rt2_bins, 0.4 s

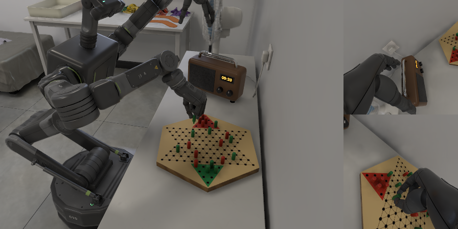R 584 -138 86, 0 0 -100, 100 8 0, 0, tips 15 36 124, 16 58 125, 7 44 67, -10 40 59, -21 40 54. L 512 138 330, 0 0 -100, -100 0 0, 96, tips 15 12 123, 21 -106 124, 4 -106 125, -13 -107 122, -28 -104 102. Base. Camera 734 -895 625, -24 78 -57, 96 29 0

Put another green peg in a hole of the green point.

0 153 78 133 128 128 128 255 128 128 128 128 128 128 128 128 127 128 128 128 128 129 127 128 128 128 128 128 128 0 128 128 128 128 128 128 128 128 128 128 128 128 128 128 128 128 128 128
